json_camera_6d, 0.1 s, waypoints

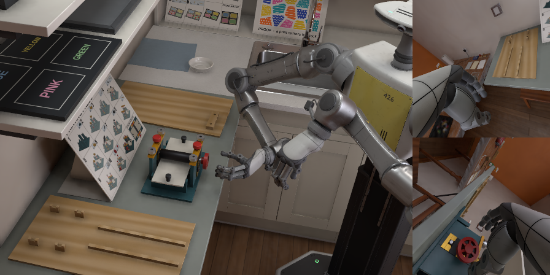R 55 92 1803, -98 -16 13, -20 59 -78, 83, tips 11 2 134, 25 101 135, 7 101 135, -11 101 131. L 218 108 1409, -6 79 60, 84 -28 46, 30, tips 15 -28 134, 25 -74 135, 7 -73 135, -11 -74 131. Base. Camera 1235, 6 -80 -60
{"right": {"position": [0.055, 0.092, 1.803], "rotation": [-0.046, 0.792, 0.608, -0.197, 0.590, -0.783], "gripper": 0.083, "thumb": [0.011, 0.002, 0.134], "index": [0.025, 0.101, 0.135], "middle": [0.007, 0.101, 0.135], "ring": [-0.011, 0.101, 0.131]}, "left": {"position": [0.218, 0.108, 1.409], "rotation": [-0.536, -0.537, 0.652, 0.842, -0.283, 0.459], "gripper": 0.030, "thumb": [0.015, -0.028, 0.134], "index": [0.025, -0.074, 0.135], "middle": [0.007, -0.073, 0.135], "ring": [-0.011, -0.074, 0.131]}, "base": [0.000, 0.000, 0.000]}

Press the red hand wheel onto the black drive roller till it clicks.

{"right": {"position": [0.071, 0.084, 1.793], "rotation": [-0.056, 0.795, 0.605, -0.199, 0.585, -0.787], "gripper": 0.083, "thumb": [0.011, 0.001, 0.134], "index": [0.025, 0.101, 0.135], "middle": [0.007, 0.101, 0.135], "ring": [-0.011, 0.102, 0.131]}, "left": {"position": [0.218, 0.108, 1.409], "rotation": [-0.536, -0.537, 0.651, 0.842, -0.283, 0.459], "gripper": 0.030, "thumb": [0.015, -0.028, 0.134], "index": [0.025, -0.074, 0.135], "middle": [0.007, -0.073, 0.135], "ring": [-0.011, -0.074, 0.131]}, "base": [0.000, 0.000, 0.001]}
